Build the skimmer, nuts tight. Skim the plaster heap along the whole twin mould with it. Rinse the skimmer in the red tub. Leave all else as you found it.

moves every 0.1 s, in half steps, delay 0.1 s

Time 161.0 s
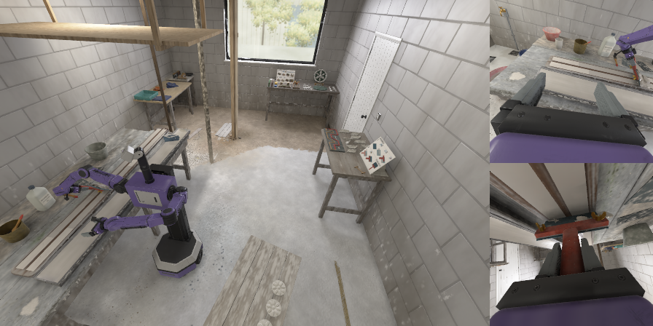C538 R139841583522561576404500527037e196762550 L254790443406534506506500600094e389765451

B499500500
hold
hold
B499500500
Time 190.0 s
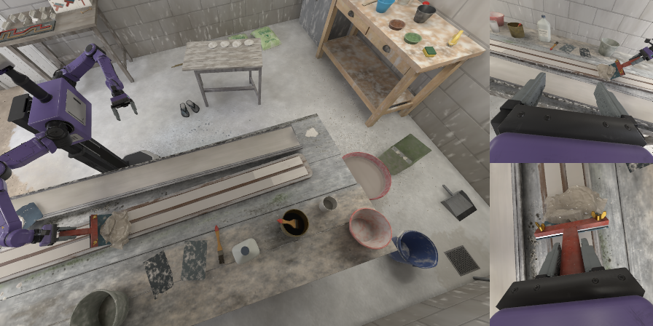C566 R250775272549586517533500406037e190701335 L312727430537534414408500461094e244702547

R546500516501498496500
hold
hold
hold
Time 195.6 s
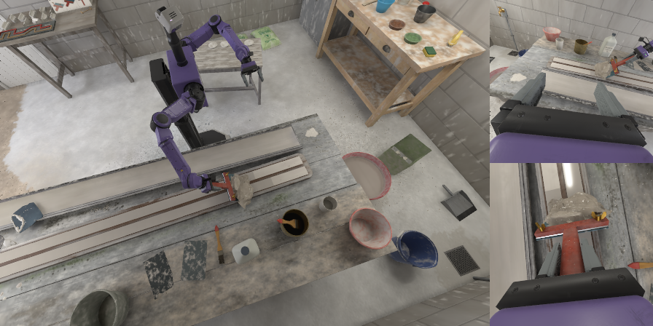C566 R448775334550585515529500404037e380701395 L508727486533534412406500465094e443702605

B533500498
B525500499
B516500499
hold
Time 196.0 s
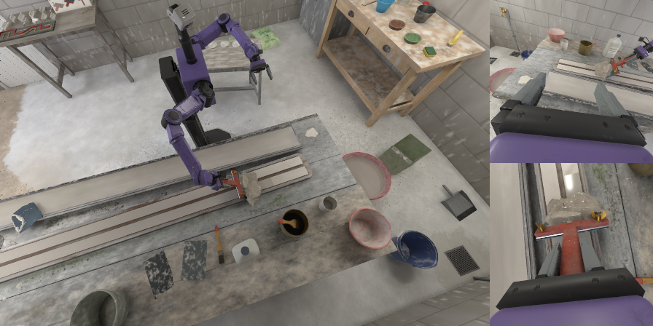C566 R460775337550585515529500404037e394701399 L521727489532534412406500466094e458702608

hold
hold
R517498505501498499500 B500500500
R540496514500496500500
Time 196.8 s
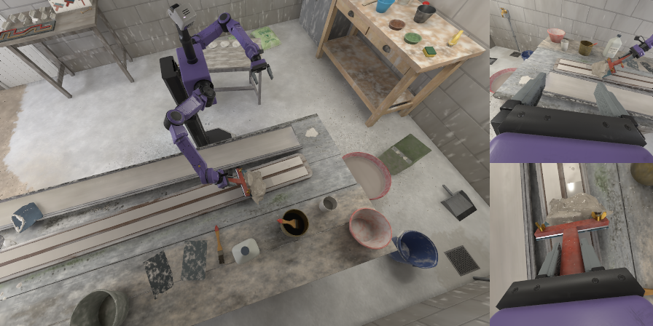C566 R469775340550585516531500405037e398701398 L521727489532534412406500466094e460702609

R601502534
R604500537
R605500535
R605500535501498496500
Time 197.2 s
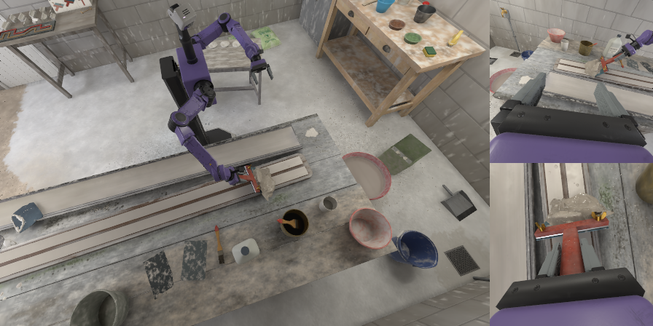C566 R484775345551584518534500406037e404701395 L521727489532534412406500466094e460702609

R605500535e549508481
R605500535e552504484
R605500535501500496500
R605500535
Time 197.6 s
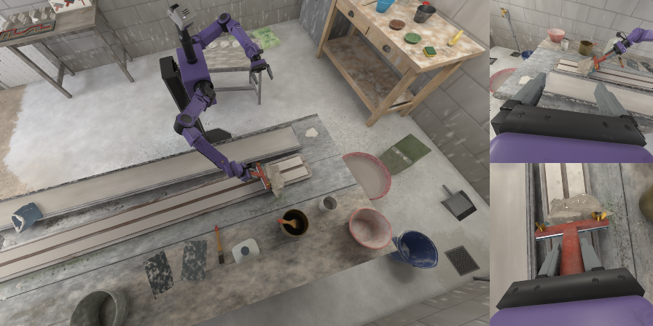C566 R500776350551584518534500406037e412702392 L521727489532534412406500466094e459702609

R605500535503500494500
R604500534e559520485
R604500534e562518488
R601500534
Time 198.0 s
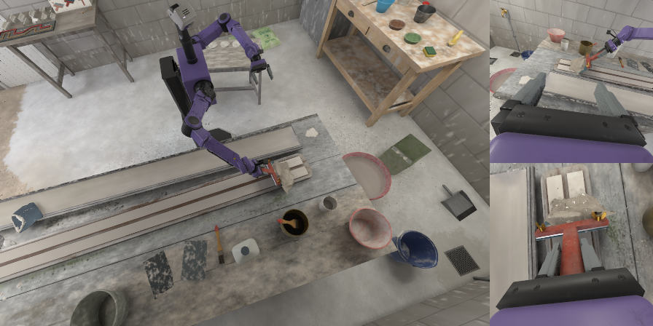C566 R516776355552583519534500406037e421704390 L521727489532534412406500466094e459702609

R590500531
R573500526
R547500518
hold
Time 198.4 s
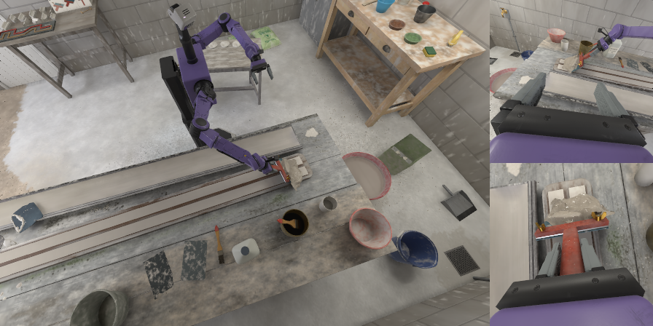C566 R530776359552583519534500406037e430707389 L521727489532534412406500466094e459702609

R510498504
hold
hold
hold
R517498505501500496500
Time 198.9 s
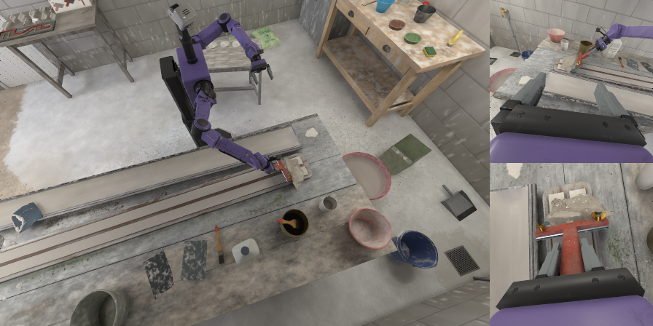C566 R532776360552583519534500406037e432708388 L521727489532534412406500466094e460702609

R534500511
R554500519503502494500
R565502524e542518499
R573502526503502494500
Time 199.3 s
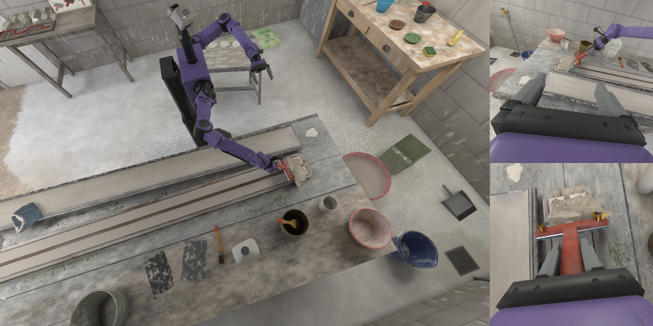C566 R537776361553583519533500406037e434709388 L521727489532534412406500466094e460702609

R574502527503502494500
R575502529503502494500
R574502527503502494500
R567502523503502494500
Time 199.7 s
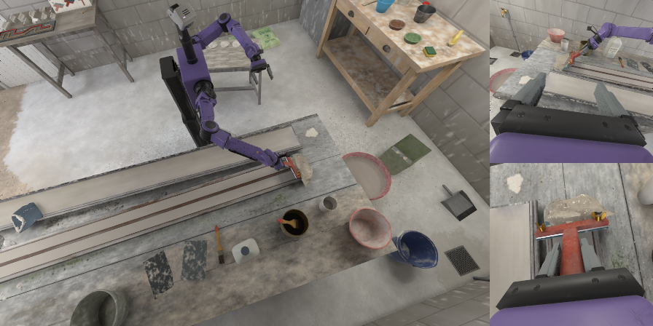C566 R548777365555582518532500405037e442713388 L521727489532534412406500466094e459702609

R555500520503502494500
R537500514
hold
hold
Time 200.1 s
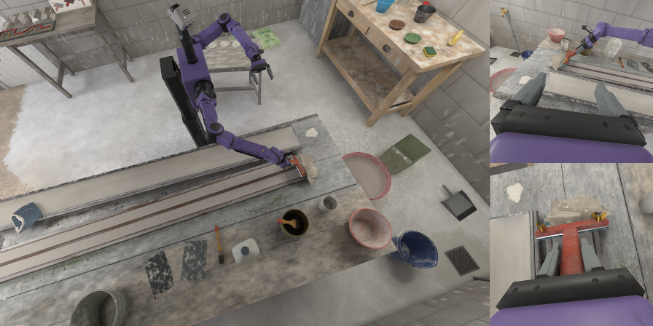C566 R556777368556581518530500405037e448718389 L521727489532534412406500466094e459702609

hold
hold
hold
hold
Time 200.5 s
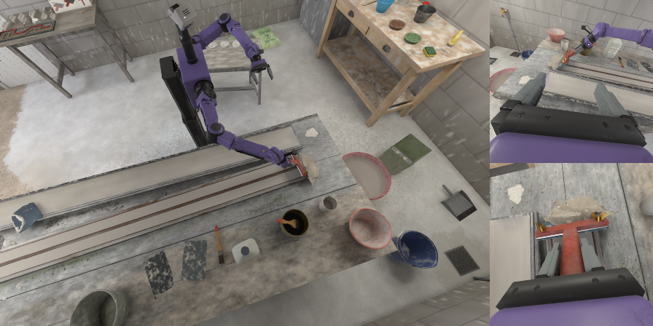C566 R556777368557580518531500405037e448719389 L521727489532534412406500466094e459702609

hold
hold
hold
hold
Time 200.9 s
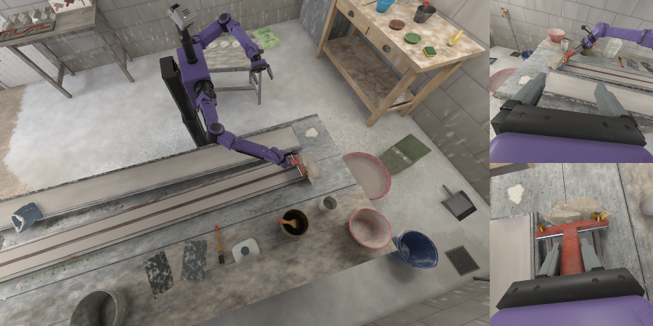C566 R556777368557580518531500405037e448719389 L521727489532534412406500466094e459702609

hold
hold
hold
hold
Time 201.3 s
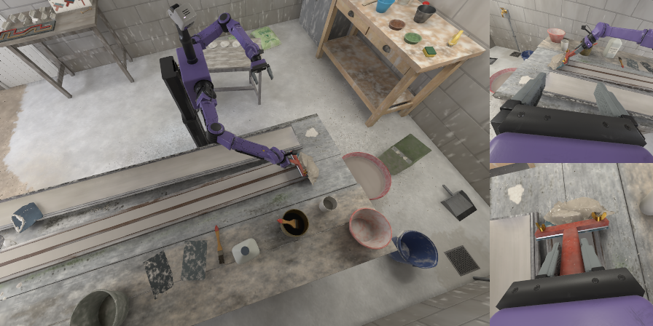C566 R556777368557580518531500405037e448719389 L521727489532534412406500466094e459702609

hold
R482492499501500501500
R463488495501498504500
R446476490499498516500
R438466487495498526500e482470499
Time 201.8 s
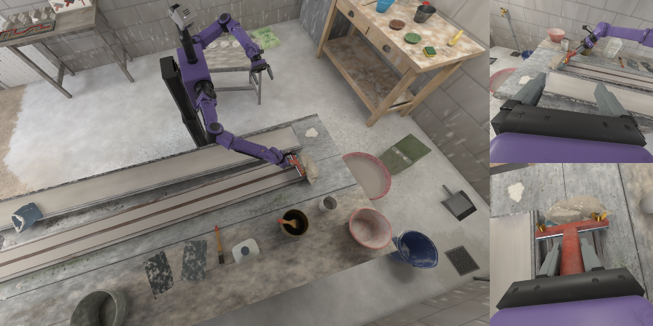C566 R554777368555581519531500405037e447718389 L521727489532534412406500466094e459702609

R438454487491500536500e493472502
R443442487486500540500
R456422494488500538500
R467400502489502531500e517506503
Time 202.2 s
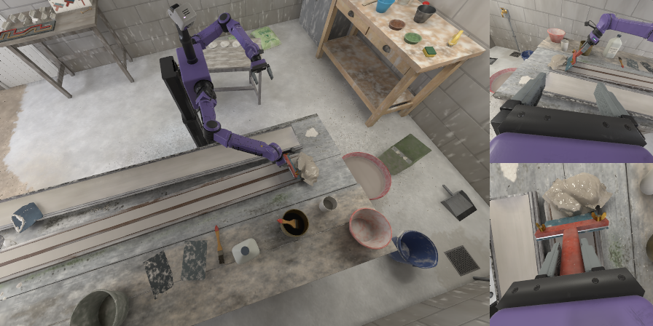C566 R544770366538592514532501405037e445713389 L521727489532534412406500466094e460702609

R480380514493502521500e527522501
R493370530496506513500e531534502
R501386548499518507500e523526502
R505412566500532503500e511518500
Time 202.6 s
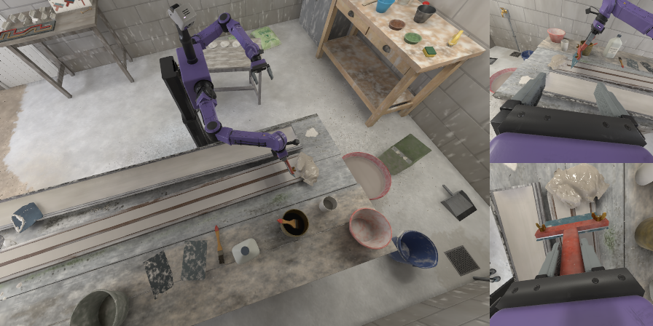C566 R541752368525596509531501405037e448715389 L521727489532534412406500466094e460702609

R507442582500542503500e503512500
R504462590500548503500e500510497
R503474595501550501500e503512497
R503480595501552501500
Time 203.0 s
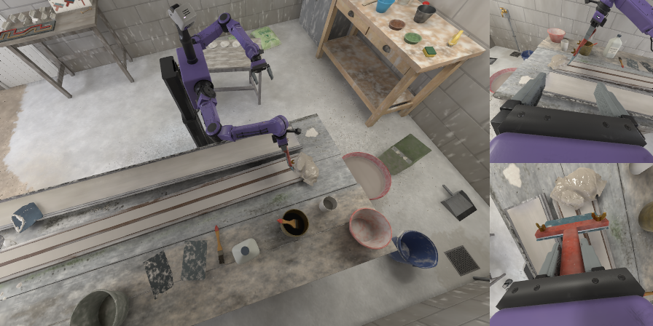C566 R541744380524597503508501400037e450718390 L521727489532534412406500466094e460702609

R503482595501550501500
R501482593501550501500
R501484582501544501500
R501486568501536501500
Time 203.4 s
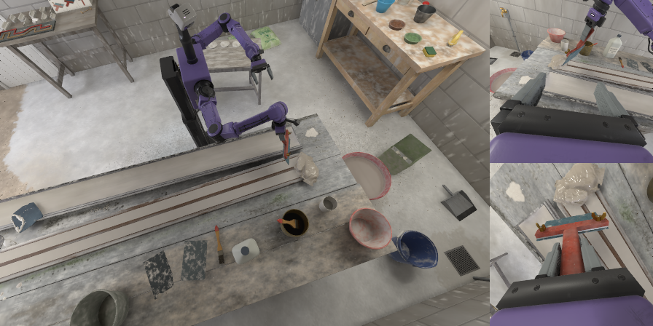C566 R542741395523597497480501402037e451720390 L521727489532534412406500466094e460702609

R501490542
R500492523501512499500
hold
hold
